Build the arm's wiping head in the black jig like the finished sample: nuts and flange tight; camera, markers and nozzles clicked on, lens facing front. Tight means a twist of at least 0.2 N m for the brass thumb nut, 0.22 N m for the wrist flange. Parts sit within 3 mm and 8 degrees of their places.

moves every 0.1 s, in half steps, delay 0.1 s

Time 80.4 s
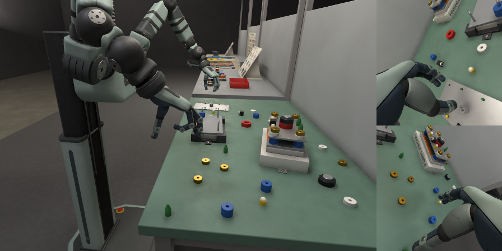C522 R491553377500600501597500522081t513490603i520589604m505590605r491535568e444455405 L528568563500600500421500561038t513486605i520436606m505435605r492466555e471466569

Rr500499494
R500504498t500501500i500496501m500499500r500500495 L496500502
R517520489500496500500t500504501i500492501m500495500e535518488 L485484509500494500500
R537542479500490500500t500508501i500490501m500492500e560538470 L467464516500488500500e467468480
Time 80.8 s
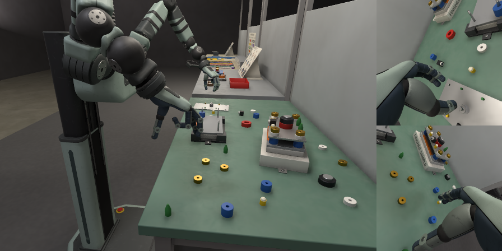C522 R492553377500600501597500523081t513490603i520587605m505589605r491534557e444455405 L528568563500600500421500561038t513486605i520436606m505435605r492466555e471466569

R556562468500486500500t500510501i500490500m500489500e565554449 L454448523500484500500e465458456
R565570461500486500500t500511500i500490500m500489500e556564440 L446444528500484500500e474460440
R567574459500486500500t500511500i500489500m500489500e546572435 L452458523500482500500e486472445
R565576461500486498500t500511500i500490500m500489500e538576437 L465482518500484500500e499486462
